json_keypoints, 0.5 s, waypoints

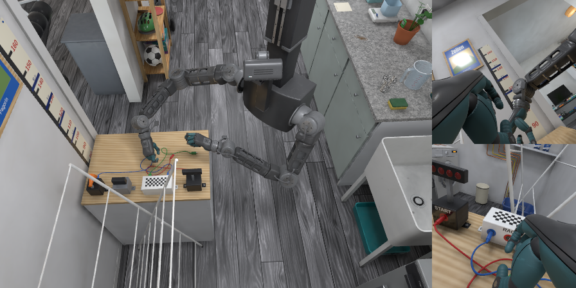R 579 -316 89, -20 29 -94, 74 67 5, 11, tips 17 28 107, 17 66 108, 7 43 74, -10 40 66. L 441 -213 197, 47 -73 -49, -26 42 -87, 11, tips 18 -28 106, 17 -66 108, 6 -43 74, -10 -40 66. Base. Camera 975 535 1524, -39 -39 -83, -68 73 -2
{"right": {"points": [602.3, -351.3, 201.7, 567.0, -326.7, 88.6, 590.3, -305.8, 90.1], "thumb": [17.1, 28.0, 106.6], "index": [17.4, 65.8, 107.7], "middle": [6.6, 43.1, 73.8], "ring": [-9.9, 40.2, 65.7]}, "left": {"points": [384.8, -125.6, 255.8, 437.2, -206.8, 183.0, 445.5, -219.8, 210.1], "thumb": [17.6, -28.2, 106.3], "index": [17.4, -65.6, 107.6], "middle": [6.3, -43.1, 73.8], "ring": [-10.1, -40.4, 65.6]}, "base": [0.0, 0.0, 0.000]}

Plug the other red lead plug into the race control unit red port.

{"right": {"points": [598.1, -316.5, 191.5, 552.8, -324.0, 79.5, 557.3, -292.8, 80.1], "thumb": [17.1, 28.2, 106.6], "index": [17.2, 66.1, 107.5], "middle": [6.6, 43.3, 73.3], "ring": [-9.9, 40.6, 65.2]}, "left": {"points": [385.1, -125.1, 255.1, 437.4, -206.2, 182.0, 445.8, -219.5, 209.6], "thumb": [18.0, -28.4, 106.0], "index": [17.4, -66.2, 107.4], "middle": [6.3, -44.0, 73.0], "ring": [-10.1, -40.4, 65.7]}, "base": [-0.1, 0.0, 0.000]}
